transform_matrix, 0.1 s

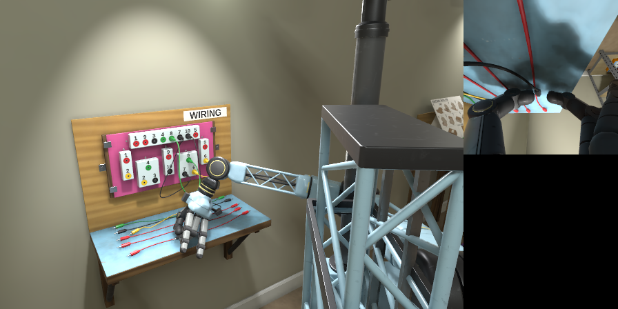R -572 469 752, -47 -33 -82, 54 -84 2, 20, tips 0 -23 158, 30 125 157, 0 21 160, -30 123 159. Base. Camera -245 -458 1342, -14 95 -29, 99 14 -1
matrix: 0.692 0.544 -0.475 -0.572 0.432 -0.839 -0.331 0.469 -0.578 0.024 -0.815 0.752; gripper: 0.020; thumb: 0.000 -0.023 0.158; index: 0.030 0.125 0.157; middle: 0.000 0.021 0.160; ring: -0.030 0.123 0.159
base: 0.000 0.000 0.000

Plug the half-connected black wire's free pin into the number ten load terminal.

matrix: 0.695 0.540 -0.475 -0.567 0.429 -0.841 -0.329 0.461 -0.577 0.025 -0.816 0.750; middle: 0.000 0.022 0.161; ring: -0.030 0.125 0.157
